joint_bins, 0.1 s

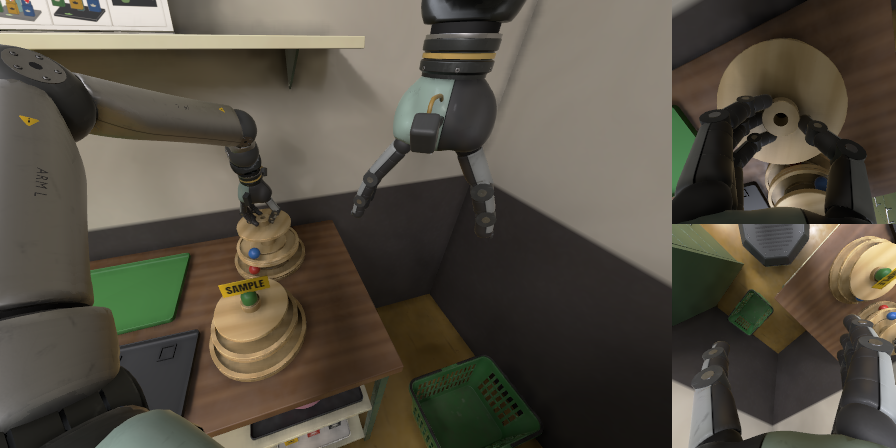R joints 157 -1 -112 85 -77 69 80, 408 48 439, 0 0 -100, 0 100 0, 126, tips 0 -75 145, 23 74 147, 0 74 147, -23 74 147. L joints -40 137 18 85 -53 27 -133, 599 500 171, 17 8 -98, 25 -97 -3, 37, tips 0 24 144, 23 -22 146, 0 -30 147, -23 -15 144. Torso joints 645. Base. Camera 134 39 607, 73 33 -60, 41 -91 0

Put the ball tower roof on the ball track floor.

128 128 128 128 128 128 128 255 128 128 128 128 128 128 128 128 128 128 128 128 127 127 128 128 129 127 128 45 128 128 128 128 128 128 128 128 128 128 128 128 128 128 128 128
